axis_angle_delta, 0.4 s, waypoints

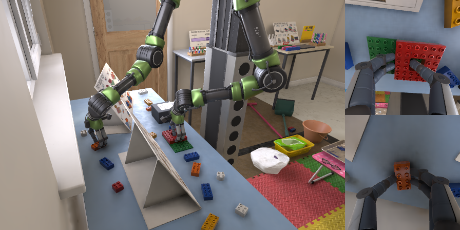R 557 -39 25, 0 0 -100, -42 91 0, 26, tips 0 -20 144, 12 23 146, -12 23 146. L 202 77 33, 0 0 -100, 0 -100 0, 30, tips 0 24 144, 12 -24 146, -12 -24 146. Base. Camera 624 928 660, -37 -80 -47, -91 42 1

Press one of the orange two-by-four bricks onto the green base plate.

right position: 0.0 0.0 0.1; gripper: 1.1; thumb: 0.0 1.9 -0.7; index: 0.0 -1.7 -0.6; middle: 0.0 -1.7 -0.6
left position: 1.5 -2.5 1.7; rotation: -1.00 0.02 0.00 6.6; gripper: 3.7; thumb: 0.0 0.3 0.0; index: 0.0 -0.3 0.0; middle: 0.0 -0.3 0.0
base: 0.0 0.0 0.0
